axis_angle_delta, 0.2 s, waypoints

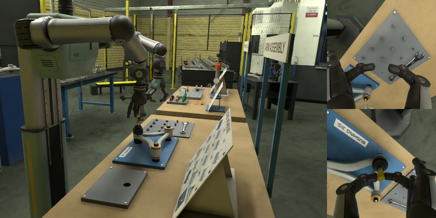R 377 92 127, -4 2 -100, -71 71 4, 10, tips 0 -16 128, 23 77 145, 0 12 130, -23 77 145. L 372 414 149, -1 0 -100, 72 70 -1, 27, tips 0 23 129, 23 -101 131, 0 -21 130, -23 -102 129. Base. Camera 857 -1073 499, -28 93 -24, 96 29 3

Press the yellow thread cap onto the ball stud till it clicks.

right position: 0.0 0.0 -0.2; gripper: 0.0; thumb: 0.0 0.6 -0.3; index: 0.0 0.0 0.0; middle: 0.0 -1.2 -0.7; ring: 0.0 0.0 0.0
left position: 0.0 0.0 0.0; rotation: 0.43 -0.07 -0.90 0.8; gripper: 2.7; thumb: 0.0 -0.1 0.0; index: 0.0 -0.3 -0.2; middle: 0.0 0.0 0.0; ring: 0.0 0.1 0.1
base: 0.1 -0.1 0.0
